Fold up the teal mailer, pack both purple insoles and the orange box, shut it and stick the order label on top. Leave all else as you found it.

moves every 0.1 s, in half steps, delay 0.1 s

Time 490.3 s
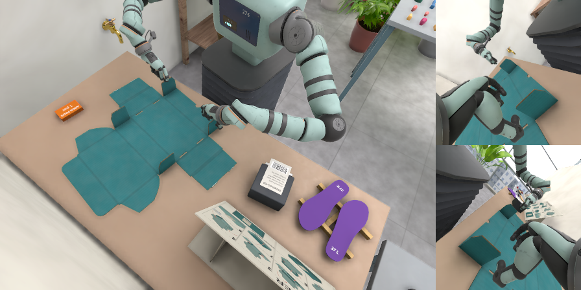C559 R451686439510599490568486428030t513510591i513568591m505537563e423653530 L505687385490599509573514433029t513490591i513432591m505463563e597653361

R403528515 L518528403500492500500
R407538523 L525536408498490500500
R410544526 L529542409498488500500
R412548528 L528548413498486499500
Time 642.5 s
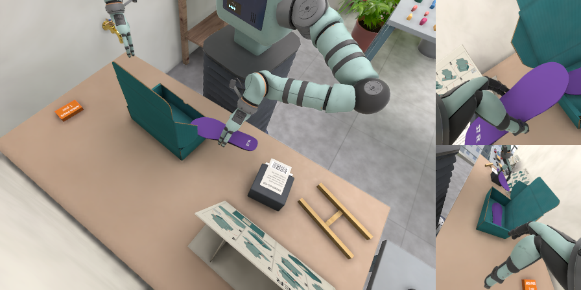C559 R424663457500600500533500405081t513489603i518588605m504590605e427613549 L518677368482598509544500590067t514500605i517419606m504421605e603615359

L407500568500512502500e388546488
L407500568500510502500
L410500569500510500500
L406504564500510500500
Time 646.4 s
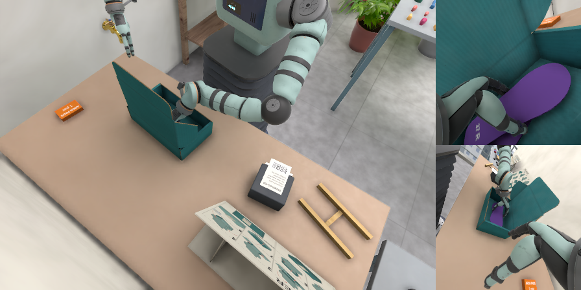C559 R424663457500600500533500406081t513489603i518588605m504590605e427613550 L464706393485598515573500569067t512500604i518420606m504421605e552644369

Re496506501 Le499518486
Re496506501 Lt502482500i499510501e498522482
Re498506500 Le496522483
Re498508500 L502498501e496522483
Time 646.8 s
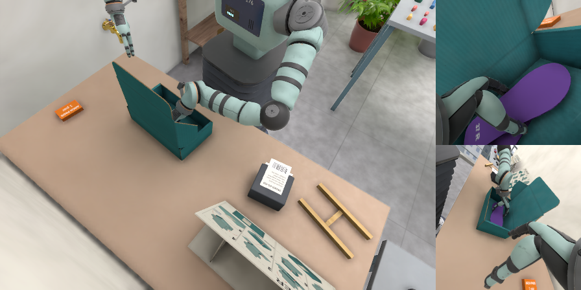C559 R424663457500600500533500406081t513489603i518588605m504590605e426614550 L464706393485598515573500569067t512500604i518420606m504421605e552647366

R502498501e498506500 Le494522485
R502502501e500506498 L502500501e495520487
Re500504498 Le496514491
hold
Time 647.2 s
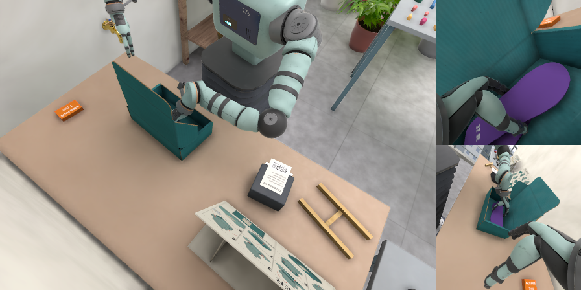C559 R424663457500600500533500405081t513489603i518588605m504590605e426616550 L464706393485598515573500569067t513500604i518419606m504421605e551652363

hold
hold
hold
hold
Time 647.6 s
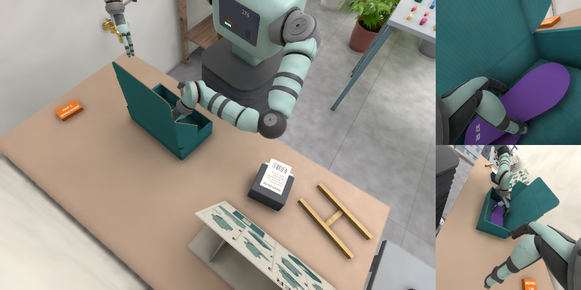C559 R424663457500600500533500406081t513489603i518588605m504590605e426616550 L464706393485598515573500569067t513500604i518419606m504421605e551653362

R485506489495522497500 Lt501488501i500507501m500505500
R468508477490546494500 Lt500497500i500502500m500501500
R463510474488552493500 Lt500501500i500499500m500499500
R463510474488554493500 Lt500501500i500499500m500498500
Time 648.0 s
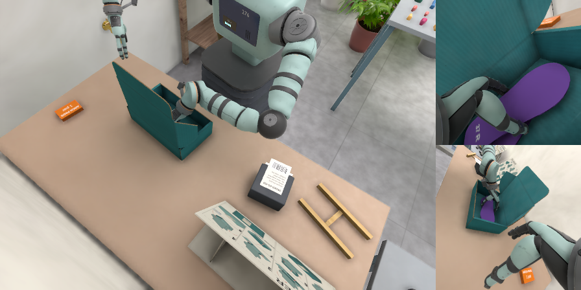C559 R419664454502600495512495401081t513489603i518588605m504590605e426616550 L464706393485598515573500569069t513501604i518419605m504420605e551653362

R463510474488554493500 Lt500501500i500498500m500498500
R465508474488554495500 L502494501t500502500i500498500m500497500
R465508474488554495500 L506452507t500506499i500495499m500494500
R465510474486554495500 L511408510500502500500t500508499i500495499m500492500
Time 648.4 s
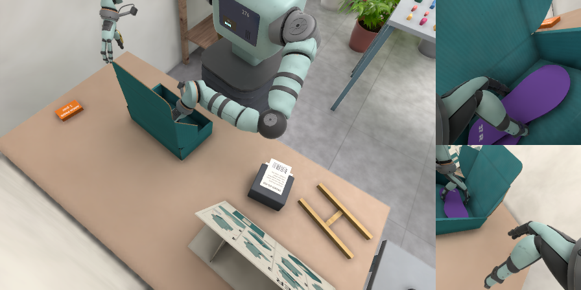C559 R411666448504599486471487405081t513489603i518588605m504590605e425618549 L465704393485598515573500569074t513504604i518416605m504417605e551653362

R463510474486554495500 L523394509496512499500i500496499m500494500
R465508474488554493500 L534400506493526498500e519426469
R465508474488554493500 L543426500491540496500
R465510474488554495500 L553454491491548496500
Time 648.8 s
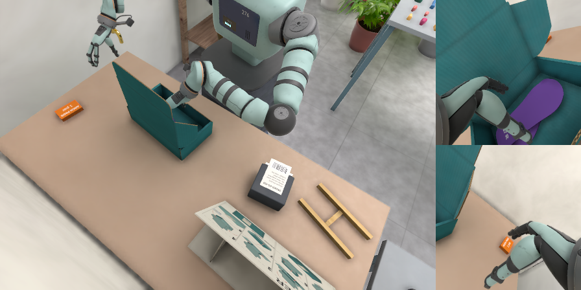C559 R403668442503597477439483422081t513489603i518588605m504590605e423626545 L469684395487598514579502561080t513511603i518411604m504411605e552640357

R464508472488554495500 L567468480489554497500
R464508472488554495500 L579476468488554495500
R465508474486556495500 L590482455490550494500
R467510473488556495500 L598488445491544496500
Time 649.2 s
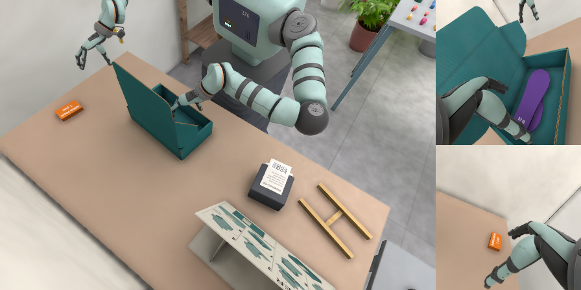C559 R394670435496594467411482459081t513489603i518588605m504590605e420637536 L485676389495600508597503523080t513511603i518411604m504410605e570630352

R467510473488554495500 L601488442491538498500
R464508472488554495500 L603488440493534498500
R465508474488554495500 L603482440495528497500
R465510474488554495500 L601478442497520497500
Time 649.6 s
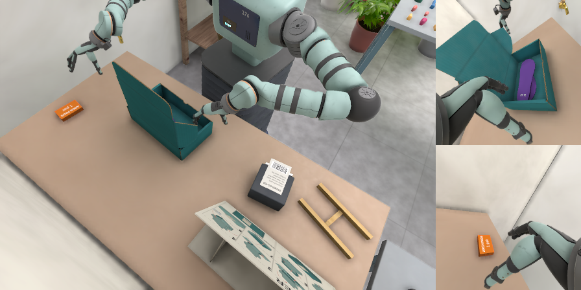C559 R386672430488592463401485494081t513489603i518588605m504590605e418646522 L504673377498600503600502498080t513511603i518411604m504410605e598618355

R464512472488554495500 L600472445498516499500
R464512470488554495500 L600468445498512499500
R461516468488556495500 L594470446498508499500
R457522467490554494500 L580472456498508499500
